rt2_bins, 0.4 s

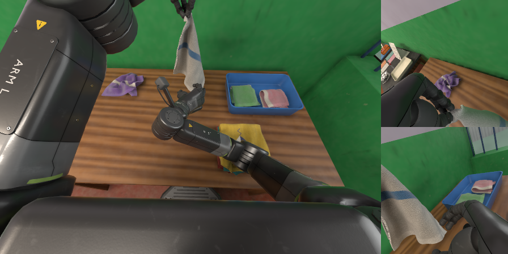R 471 20 184, 84 24 -48, 31 -95 7, 42, tips 15 18 125, 24 76 126, 6 76 126, -10 40 66, -21 39 59. L 598 31 388, 0 0 -100, -50 -87 0, 0, tips 14 -36 124, 24 -47 125, 6 -47 126, -10 -43 56, -22 -42 51. Base. Camera 81 1 567, 50 1 -87, 2 -100 0

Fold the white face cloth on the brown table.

0 136 142 128 144 118 109 143 128 128 128 128 128 128 128 128 128 128 128 128 128 128 128 127 125 129 128 129 136 255 128 128 128 128 128 128 128 128 128 128 128 128 128 128 128 128 128 128
